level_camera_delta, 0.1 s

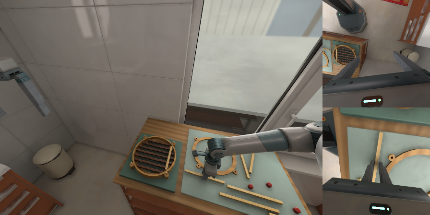R 246 709 314, 0 100 0, 31 0 95, 21. L -453 241 301, 0 100 0, -100 0 -7, 128. Base. Camera 740, 0 59 81, 100 0 0

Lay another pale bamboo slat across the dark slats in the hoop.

R500500500501500500479 L500500500 B500500500
